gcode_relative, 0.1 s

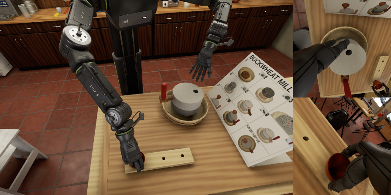R 688 -284 72, 0 0 -100, 100 -9 0, 65, tips 13 1 104, 20 79 105, 5 79 105, -8 34 56, -18 33 50. L 527 125 228, 41 -87 -28, 12 -25 96, 40, tips 58 -74 73, 29 -122 79, 5 -131 83, -19 -123 80, -41 -103 70. Base. Camera 894 -334 633, -62 31 -73, 47 88 -2

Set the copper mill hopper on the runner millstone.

T1 G91 G1 X0.5 Y0.1 Z-0.2 A0.0 B0.0 C0.0 S47.5
T1 M100 (thumb) 0.3 -2.2 0.0
T2 G91 G1 X0.0 Y0.0 Z0.0 A0.0 B0.0 C0.0 S39.7
